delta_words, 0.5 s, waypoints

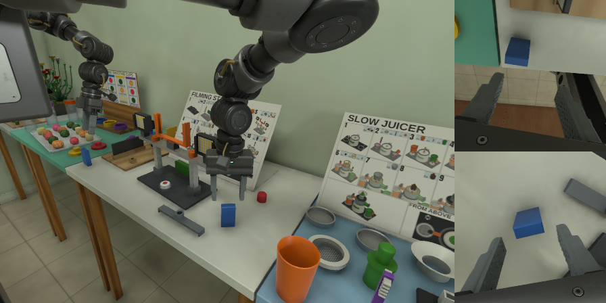R 11 347 506, 0 100 -1, -100 0 -6, 60. L -521 296 846, -18 96 -22, 71 -2 -70, 60. Base. Camera 448, 1 41 91, 100 -2 0

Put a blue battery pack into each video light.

R right 0 L left 29 down 50 ccw 4 tipleft 1 B500500500
